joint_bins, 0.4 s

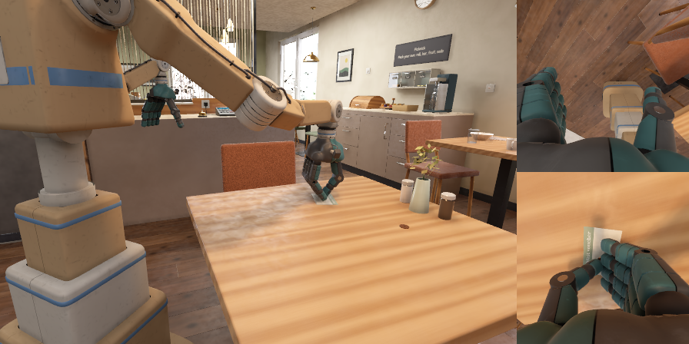R joints 25 44 58 -138 90 45, 505 -571 30, -2 2 -100, -51 86 2, 0, tips 0 -14 180, 43 7 184, 14 7 184, -14 7 184, -43 7 184. L joints 54 16 65 18 -116 100, 654 241 218, 0 0 -100, 0 -100 0, 156, tips 0 97 180, 43 -93 183, 14 -93 183, -14 -93 183, -43 -93 183. Torso joints 550. Camera -440 -766 347, 88 40 -26, 42 -91 0

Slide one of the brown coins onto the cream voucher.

136 127 114 126 123 123 0 128 128 128 128 128 128 128 128 128 128 128 128 128 128 128 128 128 128 128 128 128 255 128 128 128 128 128 128 128 128 128 128 128 128 128 128 128 128
